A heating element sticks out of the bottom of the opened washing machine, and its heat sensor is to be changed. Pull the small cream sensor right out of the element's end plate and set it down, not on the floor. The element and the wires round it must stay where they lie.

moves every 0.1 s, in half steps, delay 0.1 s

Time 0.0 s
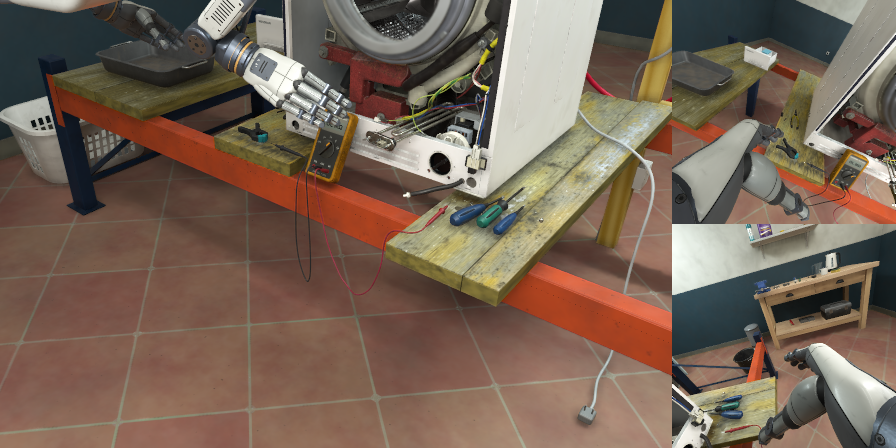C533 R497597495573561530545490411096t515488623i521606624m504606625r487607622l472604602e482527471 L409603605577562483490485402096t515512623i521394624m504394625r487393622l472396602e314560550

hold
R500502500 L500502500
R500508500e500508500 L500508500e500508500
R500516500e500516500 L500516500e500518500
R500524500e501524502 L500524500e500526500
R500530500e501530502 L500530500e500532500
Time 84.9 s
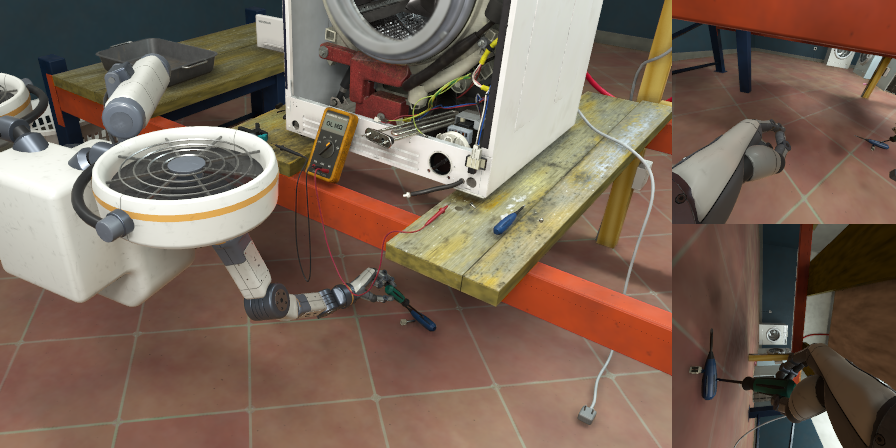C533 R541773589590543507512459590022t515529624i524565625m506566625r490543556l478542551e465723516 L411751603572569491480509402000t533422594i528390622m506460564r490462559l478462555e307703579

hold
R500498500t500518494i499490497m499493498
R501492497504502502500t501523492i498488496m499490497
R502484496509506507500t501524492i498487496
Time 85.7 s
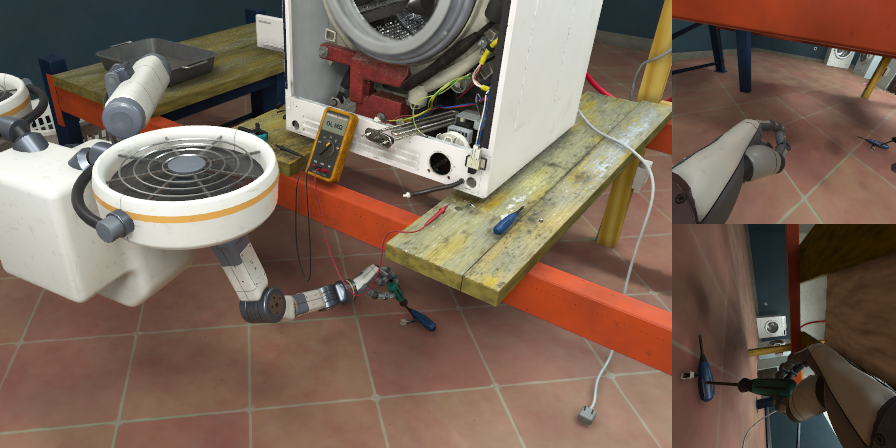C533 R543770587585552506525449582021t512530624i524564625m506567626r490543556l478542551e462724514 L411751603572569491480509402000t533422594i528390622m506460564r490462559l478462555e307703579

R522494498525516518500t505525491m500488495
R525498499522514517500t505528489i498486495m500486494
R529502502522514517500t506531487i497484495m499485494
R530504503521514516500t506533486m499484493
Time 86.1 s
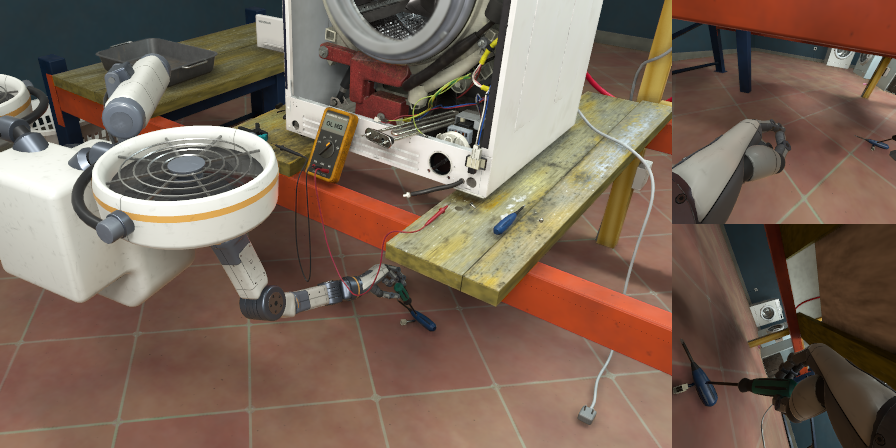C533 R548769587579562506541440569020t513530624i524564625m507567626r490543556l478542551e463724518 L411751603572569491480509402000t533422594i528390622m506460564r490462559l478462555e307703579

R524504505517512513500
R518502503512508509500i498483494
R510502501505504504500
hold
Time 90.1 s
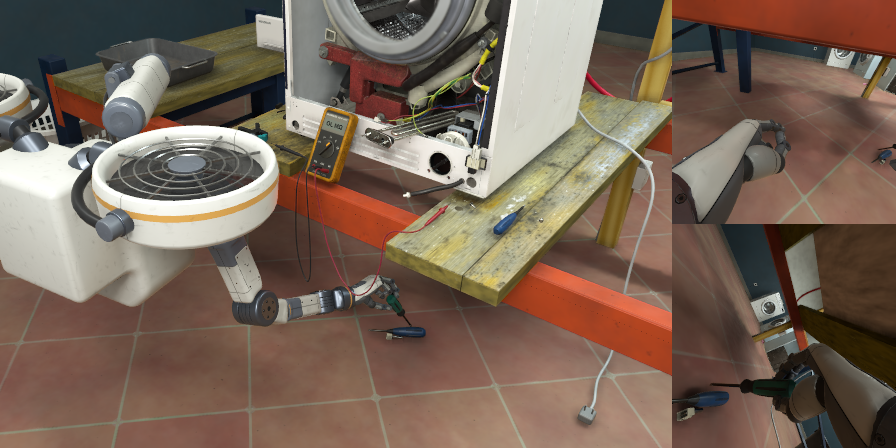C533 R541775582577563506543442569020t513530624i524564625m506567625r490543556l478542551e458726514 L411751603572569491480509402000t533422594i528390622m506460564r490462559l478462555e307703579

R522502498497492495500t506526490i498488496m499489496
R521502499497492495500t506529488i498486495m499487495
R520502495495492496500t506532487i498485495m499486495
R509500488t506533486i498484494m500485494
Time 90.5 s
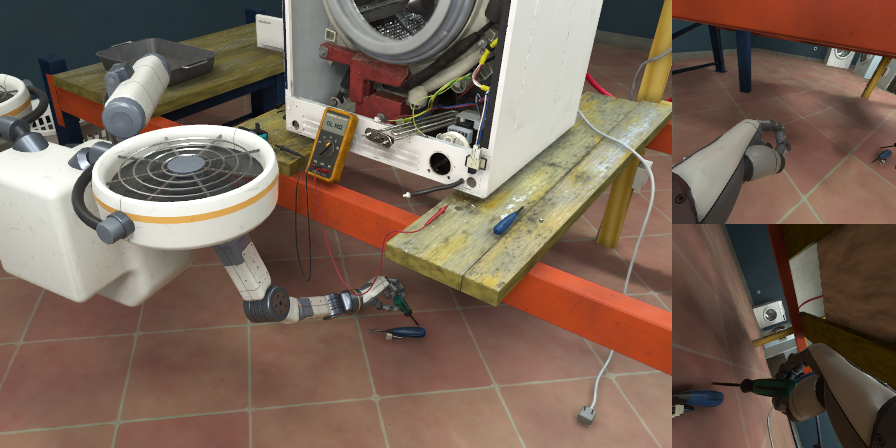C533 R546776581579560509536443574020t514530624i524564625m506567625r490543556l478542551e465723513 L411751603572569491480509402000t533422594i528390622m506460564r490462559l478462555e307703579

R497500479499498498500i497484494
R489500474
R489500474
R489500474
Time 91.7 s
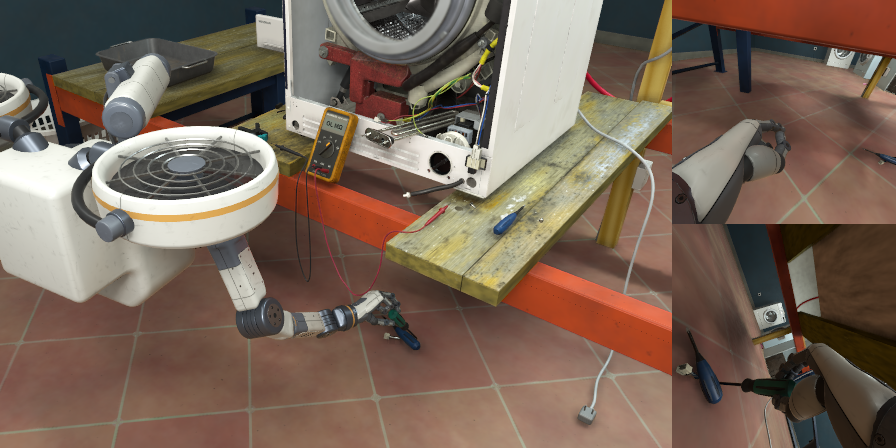C533 R541777566580560509534443574019t514530624i524563625m506566625r490543556l478542551e463721499 L411751603572569491480509402000t533422594i528390622m506460564r490462559l478462555e307703579

hold
hold
hold
R505500504501502502500
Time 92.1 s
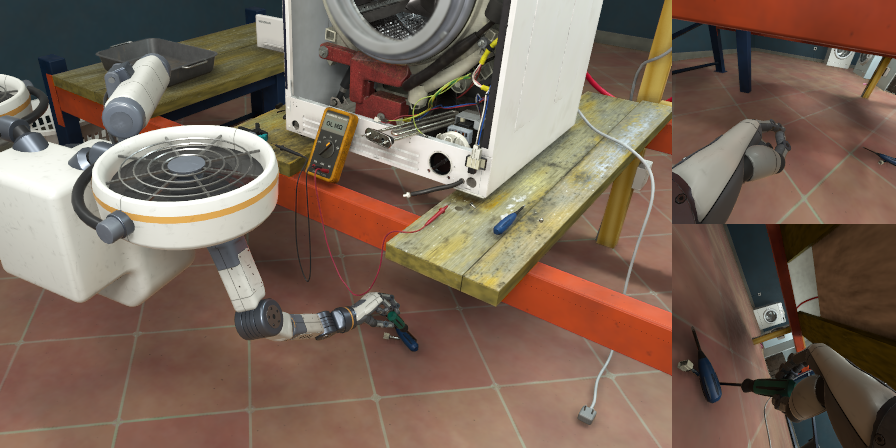C533 R540777564580560509534443574019t514530624i524563625m506566625r490543556l478542551e462720497 L411751603572569491480509402000t533422594i528390622m506460564r490462559l478462555e307703579

R507498508505506504500
R511498510506510506500e489512521
R513498511505510504500t507533485e486514524
R513496511505510504500e491512524
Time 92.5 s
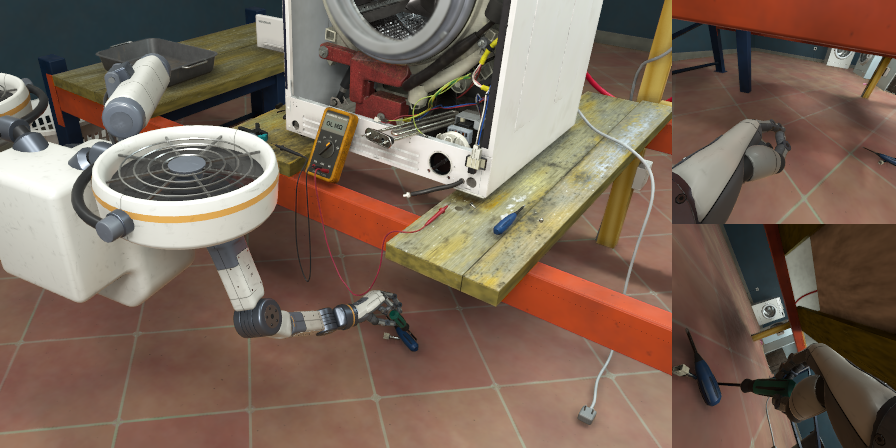C533 R542776566578562507540442571019t514530624i524563625m506566625r490543556l478542551e461722500 L411751603572569491480509402000t533422594i528390622m506460564r490462559l478462555e307703579

R511496510506512506500
R504496511505510504500
R498500508505508504500
R495502508505508504500
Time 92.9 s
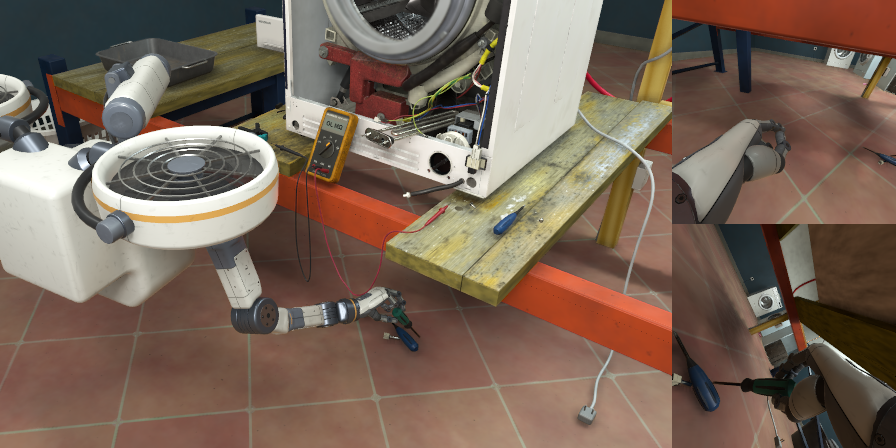C533 R544776568576564504547441566019t515531624i524564625m506566625r490543556l478542551e459724505 L411751603572569491480509402000t533422594i528390622m506460564r490462559l478462555e306703579

R496500509505510504500
R495500508505510504500
R493500509504508502500
R490500503502506503500
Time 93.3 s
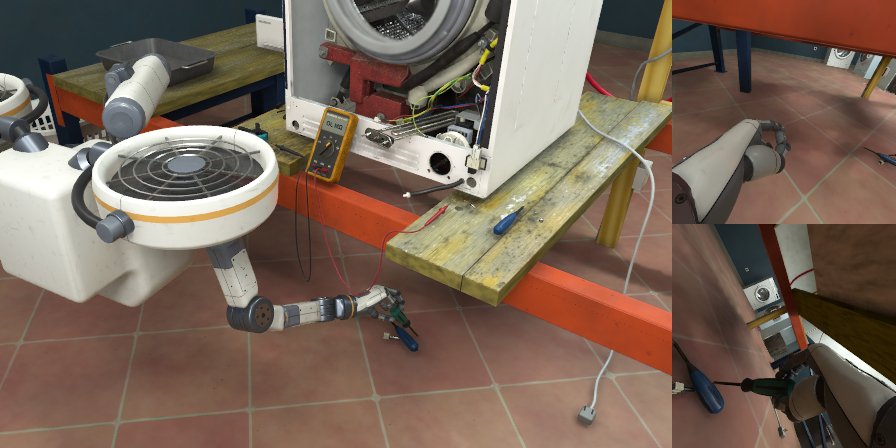C533 R543776570574567501553440560019t515531624i524564625m506566625r490543556l478542551e456726508 L411751603572569491480509402000t533422594i528390622m506460564r490462559l478462555e306703579

R487500498502506503500
R479502492
R476500486
R473500486
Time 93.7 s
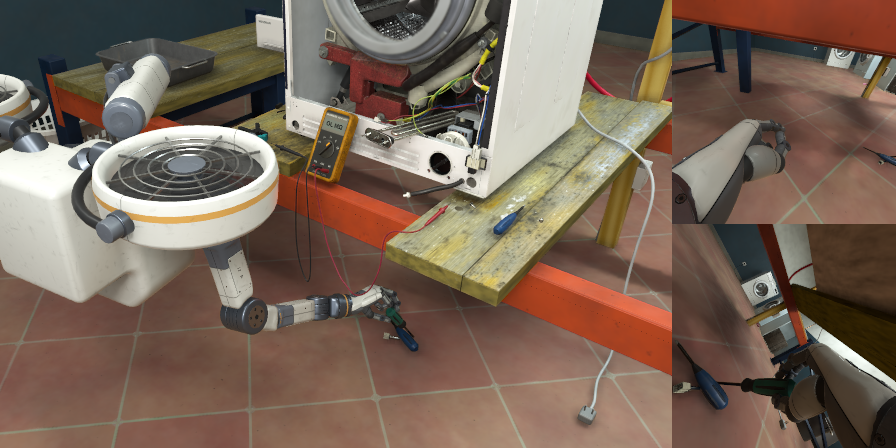C533 R538776569573568499556440557019t515531624i524564625m506566625r490543556l478542551e451727508 L411751603572569491480509402000t533422594i528390622m506460564r490462559l478462555e306703579

R474500488
R473502486
R475502485t504532486i497482494m499486495
R473502486
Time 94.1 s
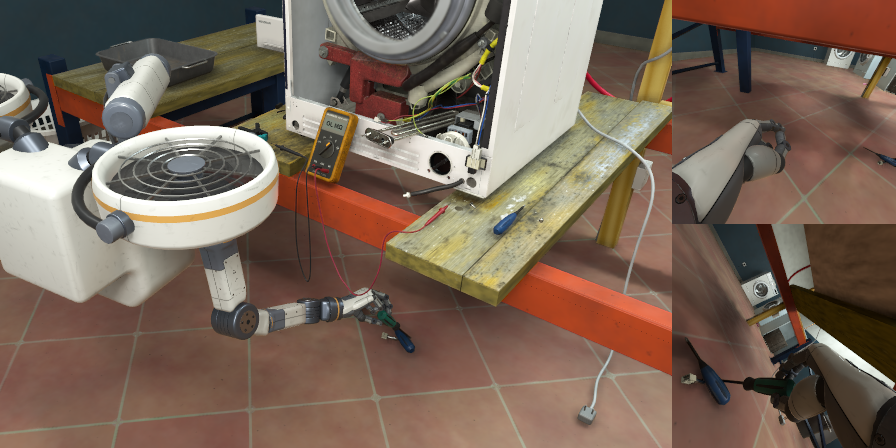C533 R533776566573568499556440557019t517531624i524564625m506566625r490543556l478542551e448726505 L411751603572569491480509402000t533422594i528390622m506460564r490462559l478462555e307703579

R474502488
R474502488e496492474
R476500486
R476500484t502532486i498482493m500487495
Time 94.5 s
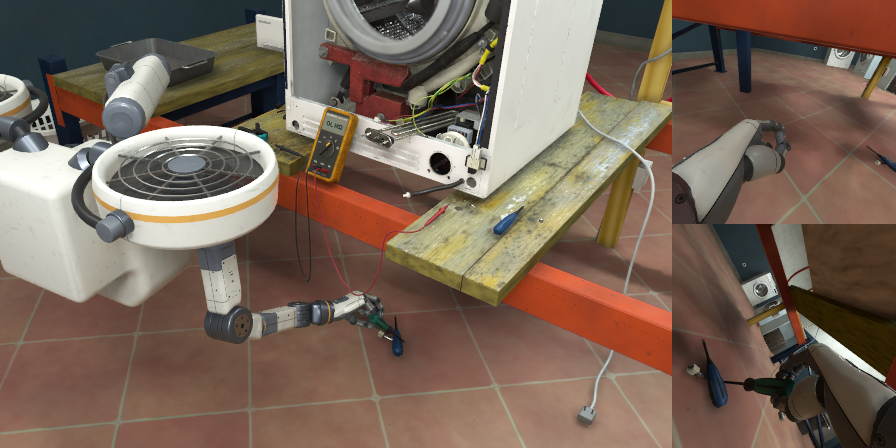C533 R527777563573568499556440557019t517531624i523565626m505566625r490543556l478542551e445725499 L411751603572569491480509402000t533422594i528390622m506460564r490462559l478462555e306703579

R478502487
R487502494
hold
hold
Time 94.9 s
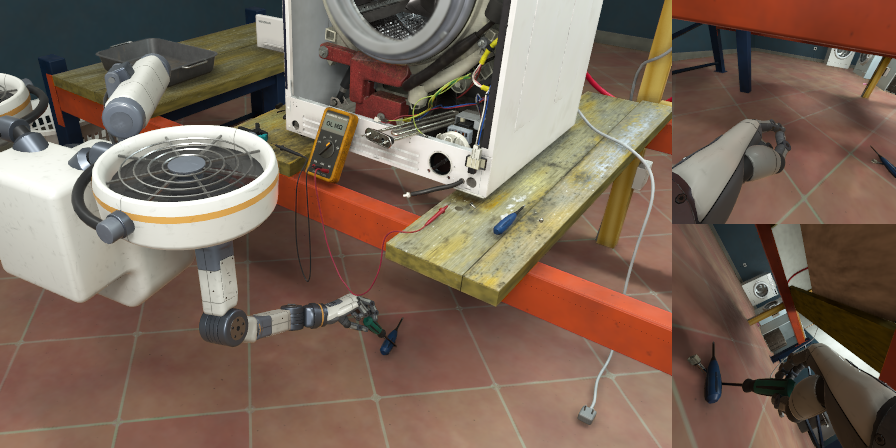C533 R524777561573568499556440557019t515531624i524564625m505566625r490543556l478542551e443725497 L411751603572569491480509402000t533422594i528390622m506460564r490462559l478462555e307703579

hold
R512494500501502502500
R524492502503504505500
R531490505504506507500
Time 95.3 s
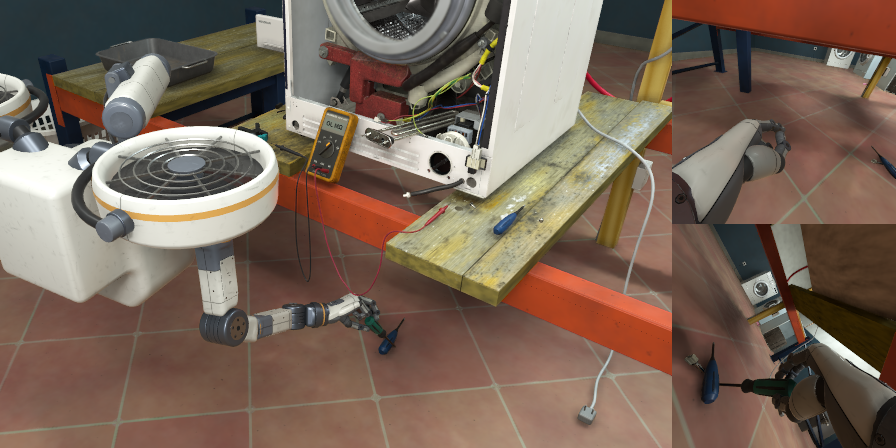C533 R526776561572569499558441556019t514531624i524563625m506566626r490543556l478542551e443725497 L411751603572569491480509402000t533422594i528390622m506460564r490462559l478462555e307703579

R533492508503506505500
R525496518502504503500
R516500523
R499502522m500485494
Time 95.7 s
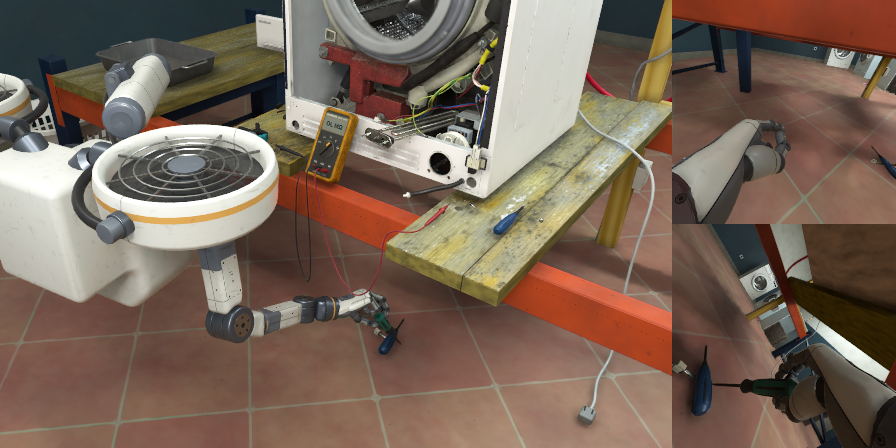C533 R532776564570572498562442553019t514531624i524563625m506567626r490543556l478542551e446726501 L411751603572569491480509402000t533422594i528390622m506460564r490462559l478462555e307703579

R486500515e502500503
R477500509e500498493
R474500504e497498490
R472502503e494498490
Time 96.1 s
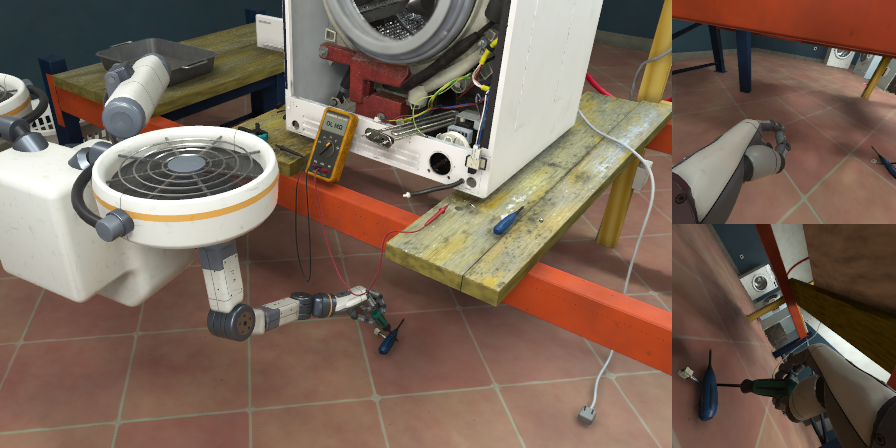C533 R529776567570572497562442553019t514531624i525563625m506566626r490543556l478542551e446726503 L411751603572569491480509402000t533422594i528390622m506460564r490462559l478462555e307703579

R472502503e495498491
R472502500e496498489
R473502497e495498487
R474502492e491496485
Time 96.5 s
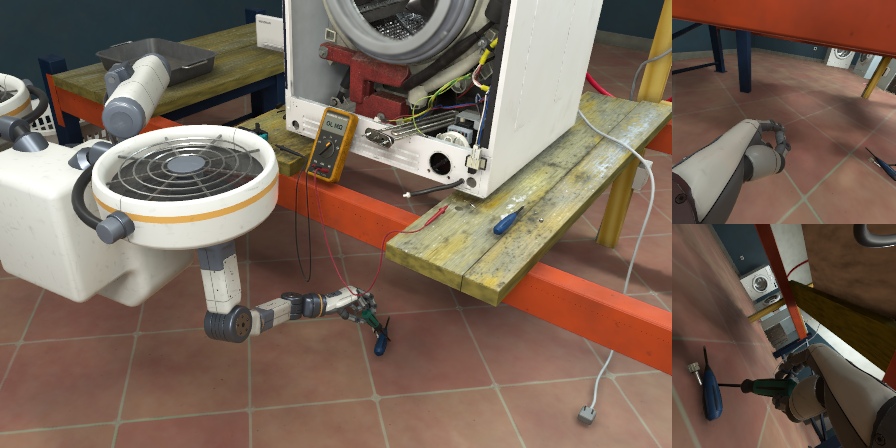C533 R522776567570571497562442553019t514531624i525563625m506566626r490543556l478542551e445726501 L411751603572569491480509402000t533422594i528390622m506460564r490462559l478462555e307703579

R474500488t506532487
R475502485
R477502485
R477500485
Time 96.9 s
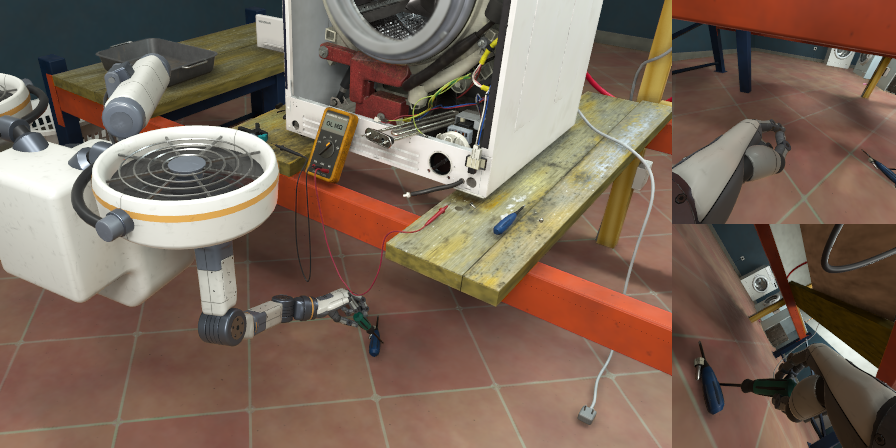C533 R517776564570571498562442553019t514531624i525563625m506566626r490543556l478542551e442725497 L411751603572569491480509402000t533422594i528390622m506460564r490462559l478462555e307703579

R480500486
R489500493
R496500498
hold
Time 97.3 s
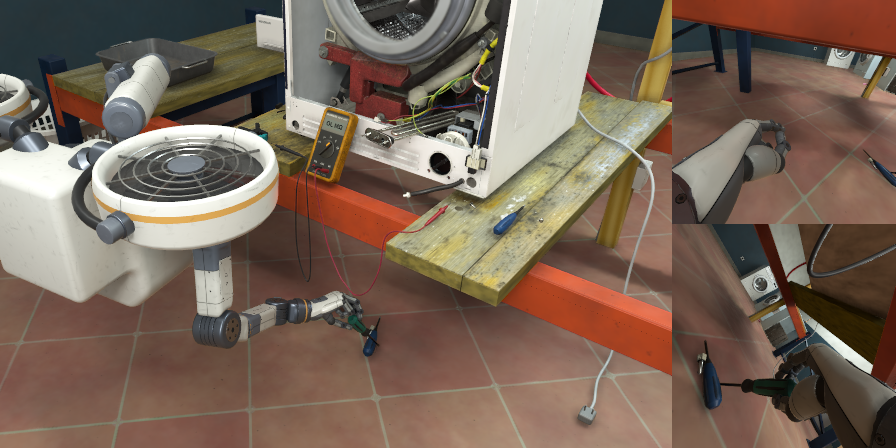C533 R514776562570572498562442553019t514531624i525563625m506566626r490543556l478542551e440724494 L411751603572569491480509402000t533422594i528390622m506460564r490462559l478462555e307703579

hold
R511498498500496500500
R520498495502490499500
R528496493504486500500t506532486
R532496495504484500500
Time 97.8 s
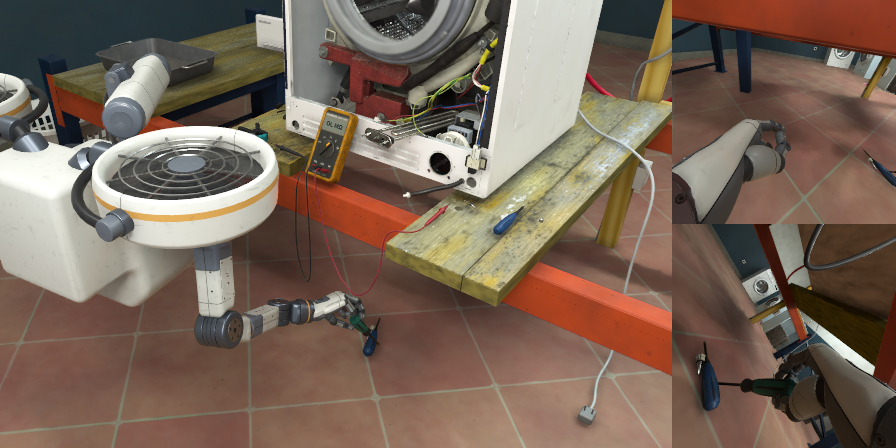C533 R516776561570571500560441555019t514531624i525563625m506566626r490543556l478542551e442723493 L411751603572569491480509402000t533422594i528390622m506460564r490462559l478462555e307703579

R531498505504484500500
R528502516504484500500
R527504526504482500500
R527504533506482499500
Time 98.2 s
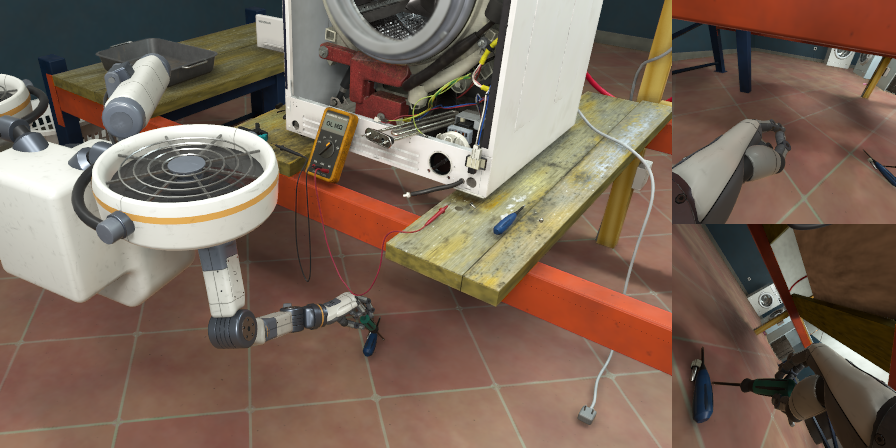C533 R522776563569571511553439560019t514531624i525563625m506566626r490543556l478542551e450721490 L411751603572569491480509402000t533422594i528390622m506460564r490462559l478462555e307703579

R527504533507482500500
R524504532505482501500
R513506530503484501500
R499506526502488499500
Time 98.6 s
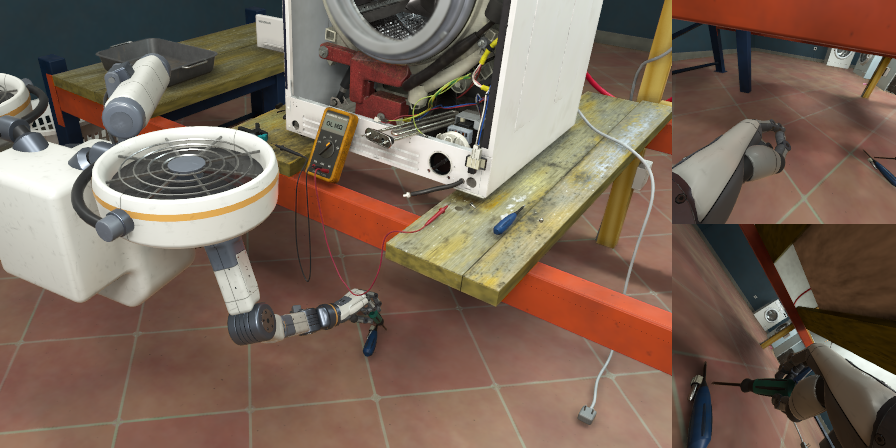C533 R528778571567570525543437564019t514531624i525563625m506566626r490543556l478542551e462719494 L411751603572569491480509402000t533422594i528390622m506460564r490462559l478462555e307703579

R481506518502490499500
R470504513501492497500
R465502507500492496500
R463502504500492496500
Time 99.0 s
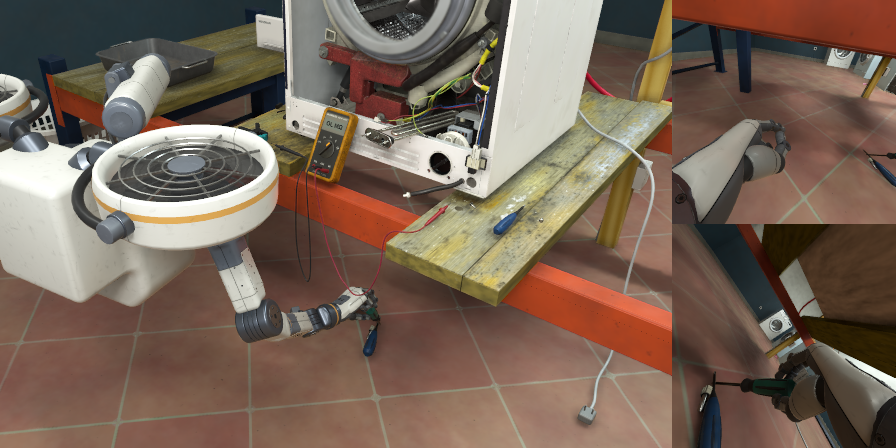C533 R525779575566569529538436566019t514531624i525563625m506566626r490543556l478542551e462719495 L411751603572569491480509402000t533422594i528390622m506460564r490462559l478462555e307703579

R463502501500492496500
R464500498499490494500
R464500494499490494500
R466502490498490497500
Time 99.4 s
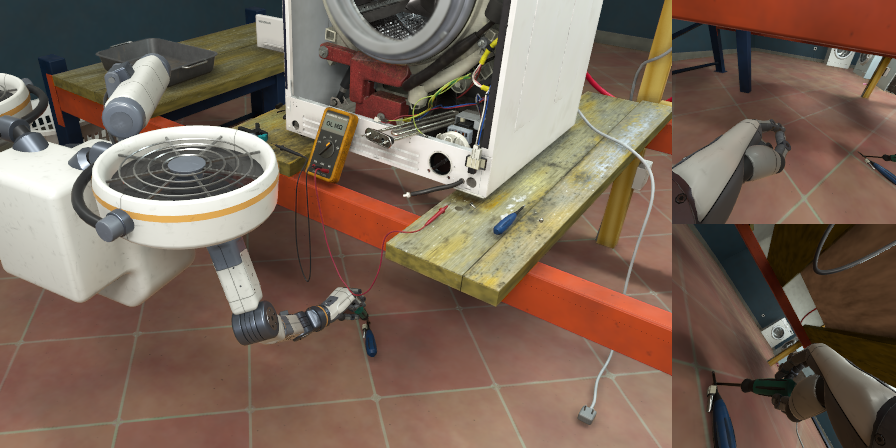C533 R517779575566567533531435569019t514531624i525563625m506566626r490543556l478542551e461719492 L411751603572569491480509402000t533422594i528390622m506460564r490462559l478462555e307703579

R465502488498490497500
R468500484499490494500
R470502481500492496500
R471502478500492496500
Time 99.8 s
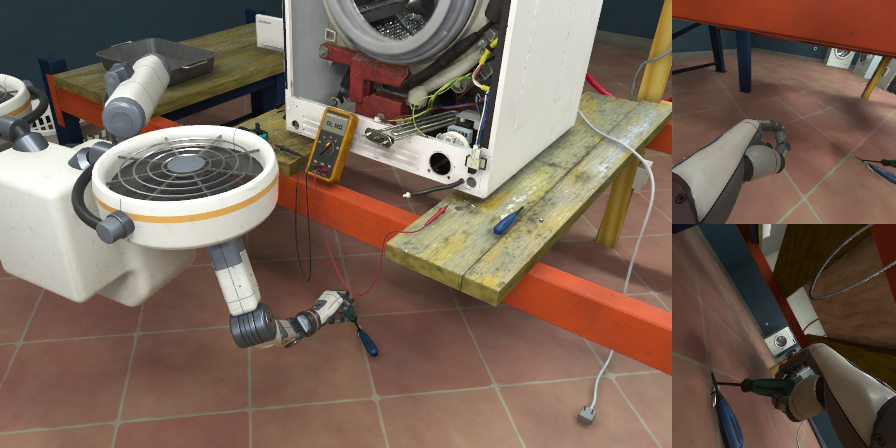C533 R509779572566565537524435572019t514531624i525563625m506566626r490543556l478542551e460717488 L411751603572569491480509402000t533422594i528390622m506460564r490462559l478462555e307703579

R472500477500490496500
R475500473500490496500
R480500470499492494500
R480502470499492494500
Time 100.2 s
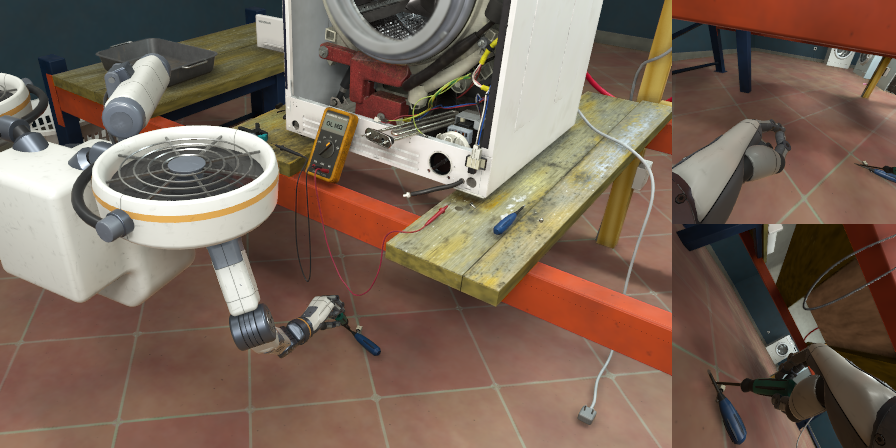C533 R502779566566563542516434573019t514531624i525563625m506566626r490543556l478542551e461713483 L411751603572569491480509402000t533422594i528390622m506460564r490462559l478462555e307703579

R483502471500492496500t507532486
R487502475501492497500
R494500485499496498500
hold
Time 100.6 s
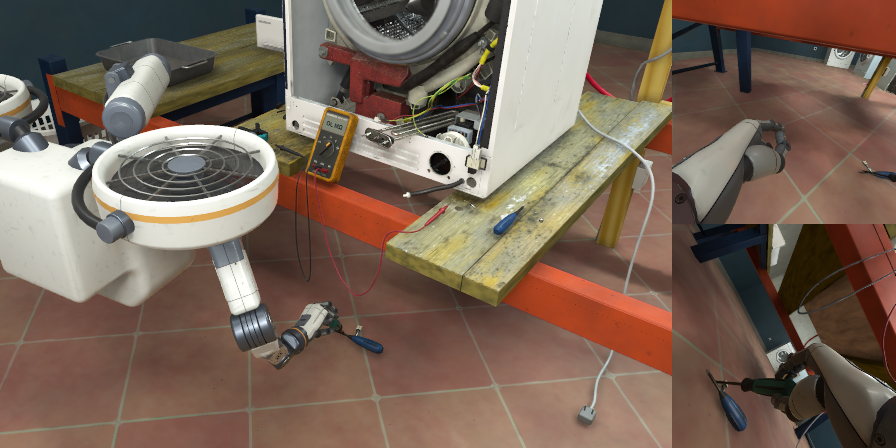C533 R499780561565561545510434574019t516530624i525563625m506566625r490543556l478542551e462711481 L411751603572569491480509402000t533422594i528390622m506460564r490462559l478462555e307703579

R500500500
hold
R501498502
R502488508500502500500
R506478515498506501500
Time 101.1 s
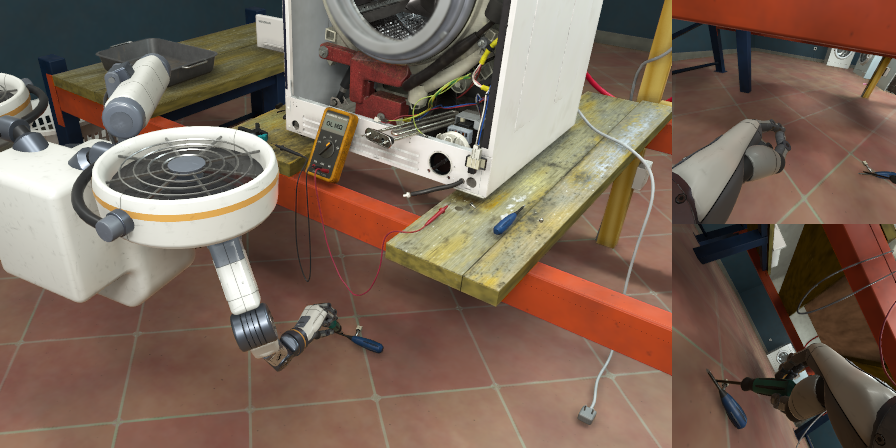C533 R499779561565561545510434575019t516530624i525563625m506566625r490543556l478542551e462711481 L411751603572569491480509402000t533422594i528390622m506460564r490462559l478462555e307703579

R511472519498508501500e486500492
R516472519497510502500
R527480510498514504500
R535488500498516504500
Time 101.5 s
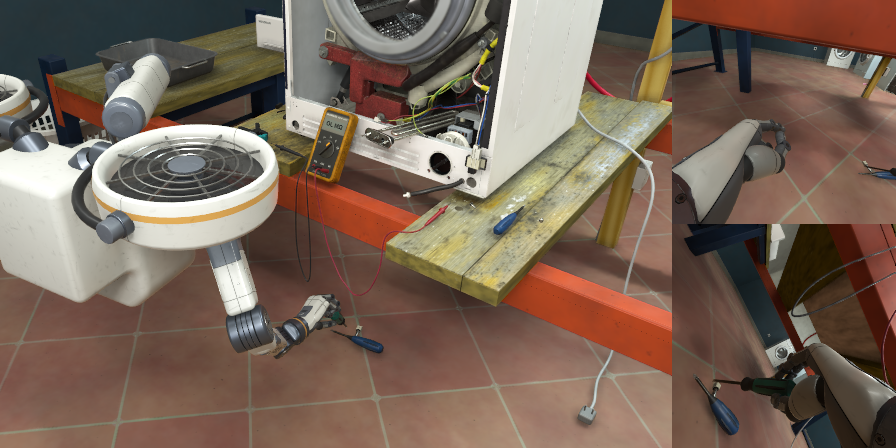C533 R502774564567563539516436575019t516530624i525563625m506566625r490543556l478542551e459711479 L411751603572569491480509402000t533422594i528390622m506460564r490462559l478462555e307703579

R539492495498518504500t504532486
R539494495499518505500
R538500494499516505500
R533510492498512504500
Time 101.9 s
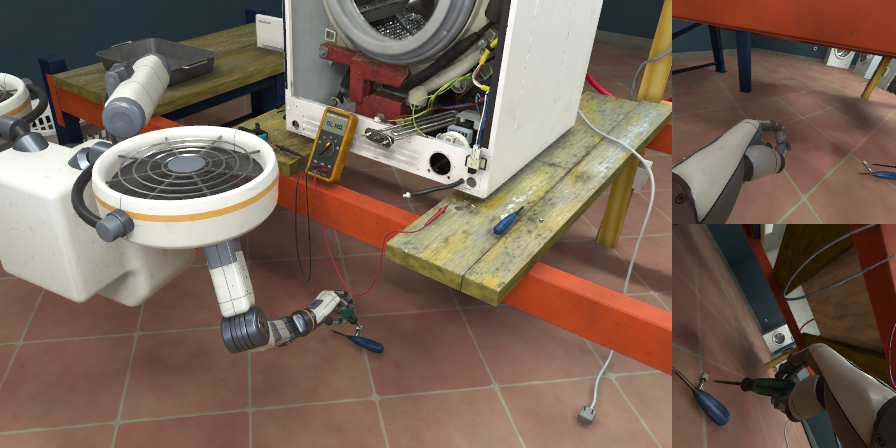C533 R510772563569566530527438574019t515530624i525563625m506566625r490543556l478542551e457712480 L411751603572569491480509402000t533422594i528390622m506460564r490462559l478462555e307703579

R524520490498508501500
R513522490
R499516482
R488506477
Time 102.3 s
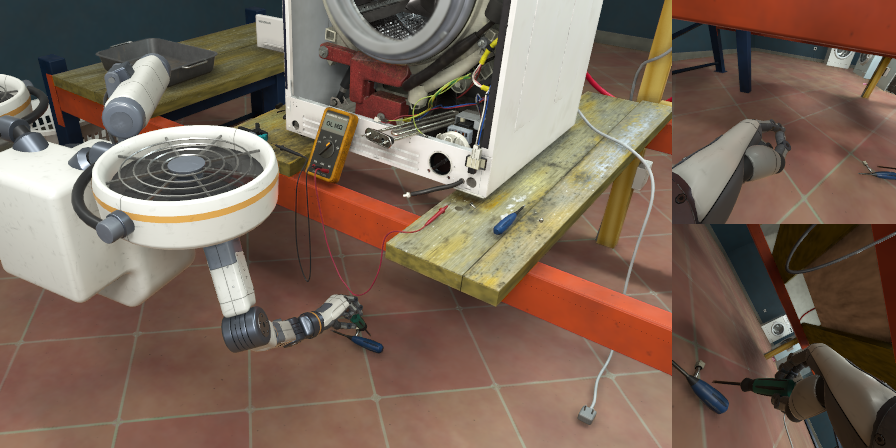C533 R515776561570567525532439573019t515530624i525563625m506566625r490543556l478542551e458714482 L411751603572569491480509402000t533422594i528390622m506460564r490462559l478462555e307703579

R483502475
R485500474
R485502474
R485502474
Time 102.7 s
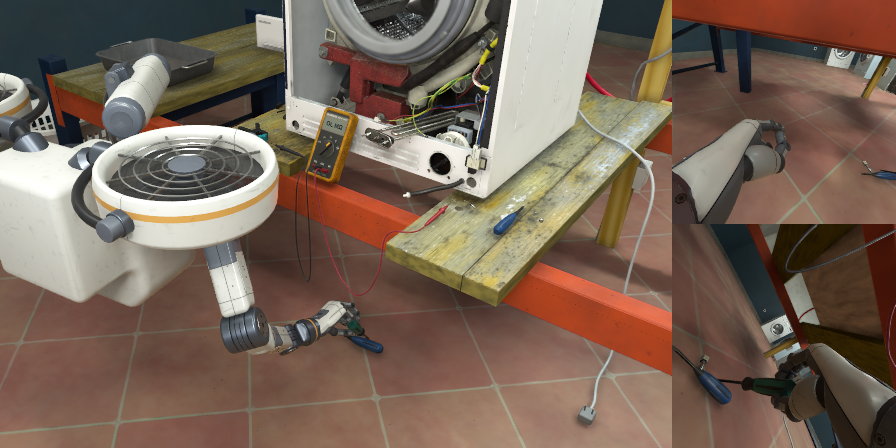C533 R512777556570567525532439573019t516530624i525563625m506566625r490543556l478542551e457712479 L411751603572569491480509402000t533422594i528390622m506460564r490462559l478462555e307703579

R486500476
R485500474
R486502476t503529488i496484494m500488495
R489500481t502523491i497487495m500491496
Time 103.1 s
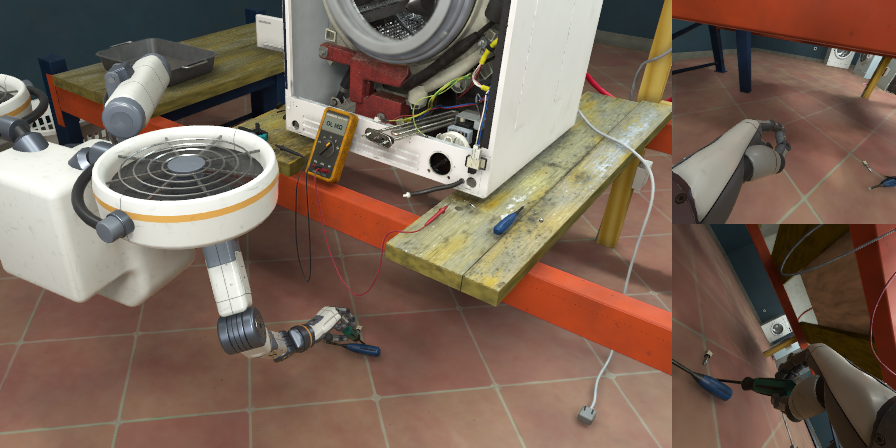C533 R509777550570567525532439573019t516530624i525563625m506566625r490543556l478542551e456709476 L411751603572569491480509402000t533422594i528390622m506460564r490462559l478462555e307703579

R495496496
R503490512t503525490
R511484526500498500500t504529489i498486495m500489496
R513480534500496500500t505532487i497484495m500487495
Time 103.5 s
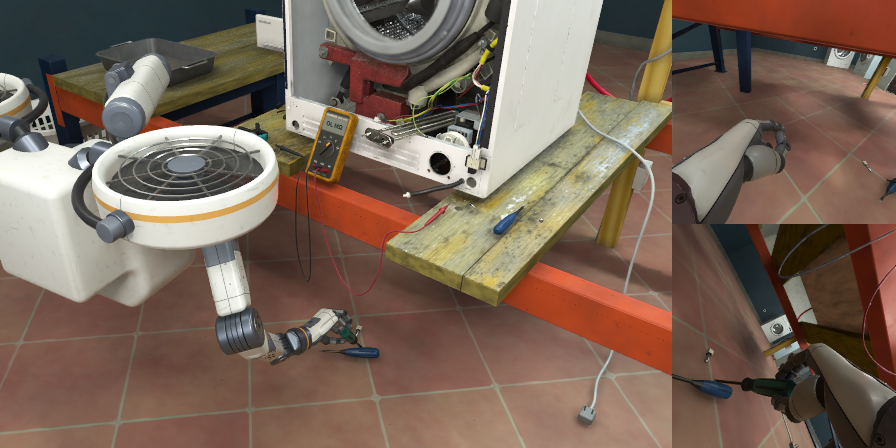C533 R508776550570567525532439573020t515530624i524563625m506566625r490543556l478542551e456708475 L411751603572569491480509402000t533422594i528390622m506460564r490462559l478462555e307703579

R514478543502492499500t505533486i497483494m500486494
R514480547504490500500
R512486548504490500500
R510496548503492498500
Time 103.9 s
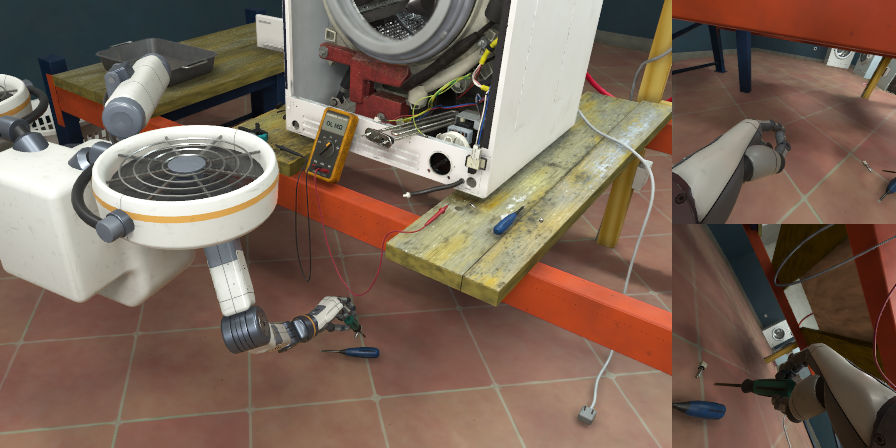C533 R511772560568566531527438573019t514530624i524563625m507566625r490543556l478542551e460710478 L411751603572569491480509402000t533422594i528390622m506460564r490462559l478462555e307703579

R506506545
R507512543
R506514541e492526533
R505512539
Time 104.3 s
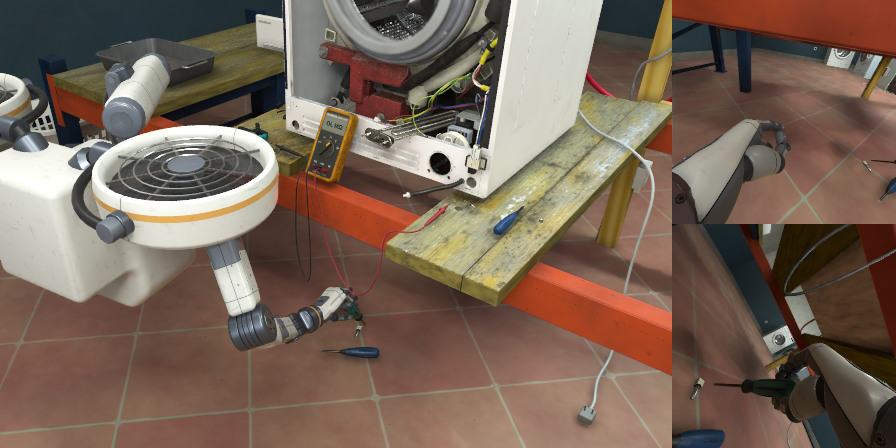C533 R513773570568565533525437573019t514530624i524563625m507566625r490543556l478542551e460715485 L411751603572569491480509402000t533422594i528390622m506460564r490462559l478462555e307703579

R503510533
R504508526
hold
hold
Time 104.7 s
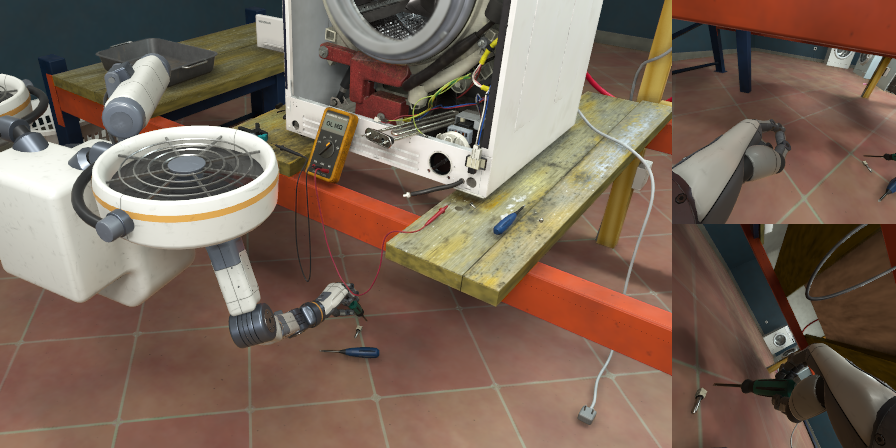C533 R514775576568565533525437573019t514530624i524563625m507566625r490543556l478542551e460718490 L411751603572569491480509402000t533422594i528390622m506460564r490462559l478462555e307703579

R500500500
hold
hold
R498502501499500503500
R496506500496498505500
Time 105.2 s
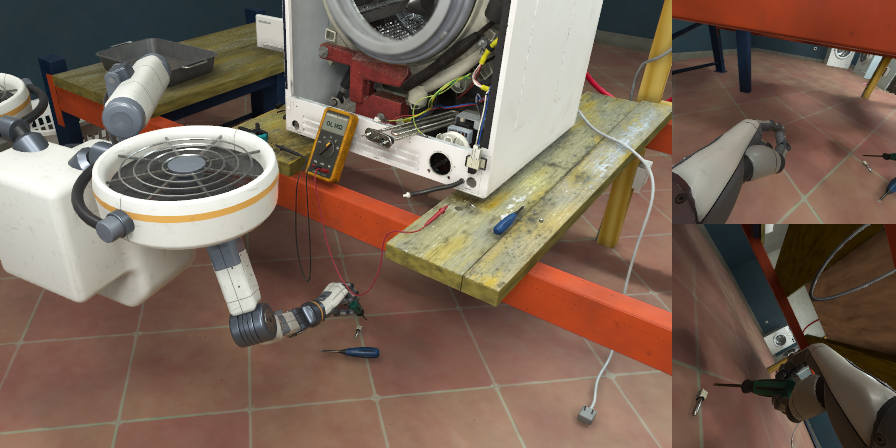C533 R514775576568565533525437573019t514530624i524563625m507566625r490543556l478542551e460718490 L411751603572569491480509402000t533422594i528390622m506460564r490462559l478462555e307703579

R493506500496498505500
R494506497496498505500
R492504491
R494502485
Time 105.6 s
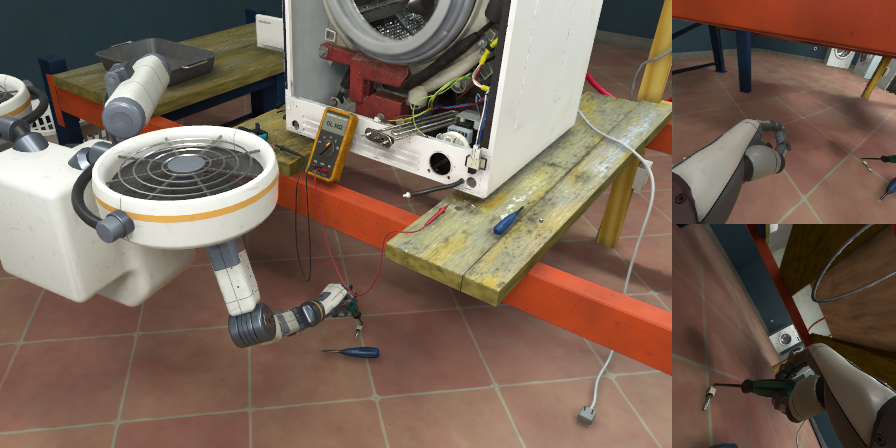C533 R512777576565569532526440576019t514530624i524563625m507566625r490543556l478542551e460718490 L411751603572569491480509402000t533422594i528390622m506460564r490462559l478462555e307703579

R492502482
R492500482
R492500482
R493500483t507533486
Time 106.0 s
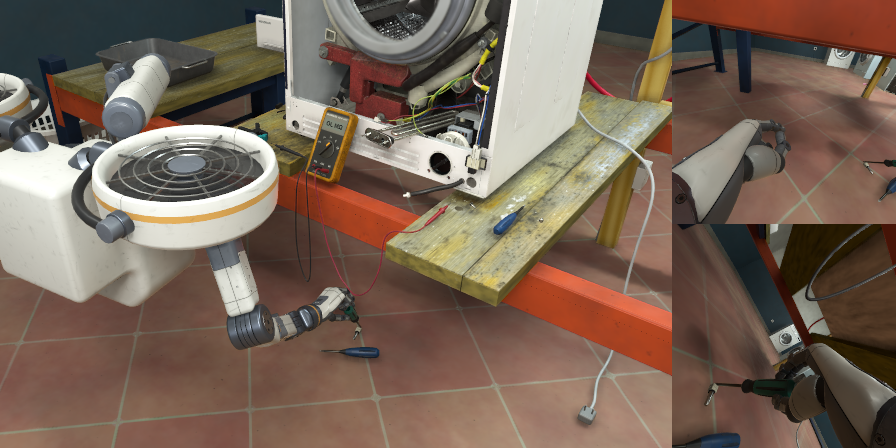C533 R510777572565569532526440576019t514530624i524563625m507566625r490543556l478542551e459716487 L411751603572569491480509402000t533422594i528390622m506460564r490462559l478462555e307703579

R490500483
R490500483
R492500482
R492498482
